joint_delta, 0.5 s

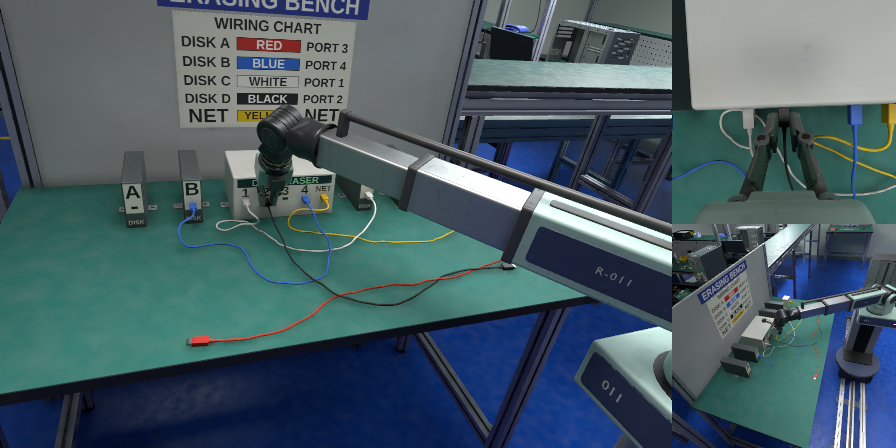R joints 51 93 157 155 -18 -72 42, 535 -704 867, 0 -46 -89, -100 0 0, 14. Torso joints 535. Base. Camera 737 226 1364, -32 -80 -50, -94 32 10

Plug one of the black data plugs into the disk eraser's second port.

R501500500500501501499516 B500500500
